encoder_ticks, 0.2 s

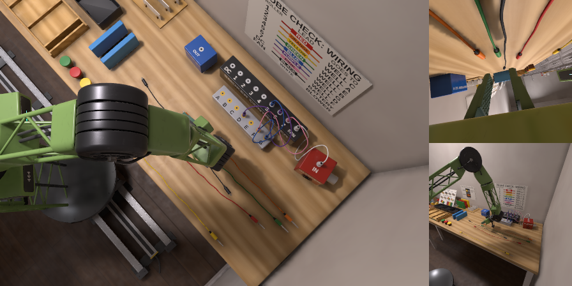R joints 6 55 109 42 67 14, 708 76 57, -47 67 -57, -82 -58 0, 33. Torso joints 740. Camera 826 -223 1188, -1 17 -99, 99 -14 -3
2120,2669,3283,2521,2811,2204,33,740

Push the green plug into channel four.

2117,2676,3289,2528,2801,2196,23,740
